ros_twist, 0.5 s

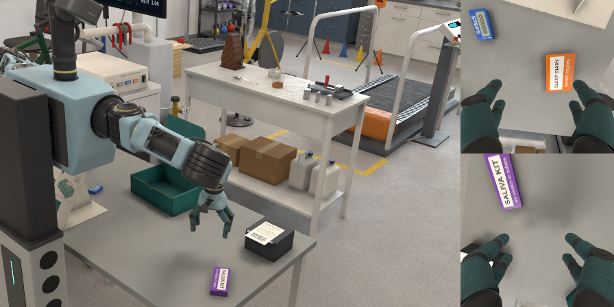R 296 -348 112, 0 1 -100, -41 91 1, 84, tips 18 -50 131, 19 50 131, -19 50 131, -19 -49 131. L 394 379 106, 0 3 -100, -21 98 3, 108, tips 19 62 131, 19 -62 131, -19 -62 132, -19 61 131. Base. Camera -728 -1196 968, 72 56 -41, 64 -77 7

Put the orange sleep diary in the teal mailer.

right_twist: {linear: {x: -0.110, y: -0.165, z: -0.053}, angular: {x: 0.01, y: 0.00, z: 0.28}}
right_gripper: {position: 0.084}
right_thumb: {thumb_x: 0.000, thumb_y: 0.000, thumb_z: 0.000}
right_index: {index_x: 0.000, index_y: 0.000, index_z: 0.000}
right_middle: {middle_x: 0.000, middle_y: 0.000, middle_z: 0.000}
right_ring: {ring_x: 0.000, ring_y: 0.000, ring_z: 0.000}
left_twist: {linear: {x: -0.030, y: 0.093, z: -0.080}, angular: {x: -0.06, y: -0.01, z: 0.08}}
left_gripper: {position: 0.108}
left_thumb: {thumb_x: 0.000, thumb_y: 0.000, thumb_z: 0.000}
left_index: {index_x: 0.000, index_y: 0.000, index_z: 0.000}
left_middle: {middle_x: 0.000, middle_y: 0.000, middle_z: 0.000}
left_ring: {ring_x: 0.000, ring_y: 0.000, ring_z: 0.000}
cmd_vel: {linear: {x: 0.000, y: 0.000}, angular: {z: 0.000}}
